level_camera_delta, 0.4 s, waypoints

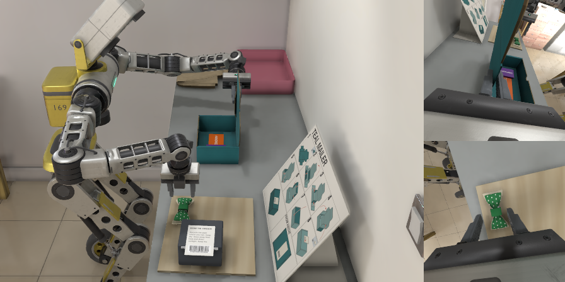R -90 912 1156, 1 96 26, 100 0 -3, 54. L 97 837 1638, -3 42 -91, -100 0 4, 9. Base. Camera 1001, 0 53 85, 100 0 0

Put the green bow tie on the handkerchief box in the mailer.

R499515498500501500500 L500500500500500500501 B500500500
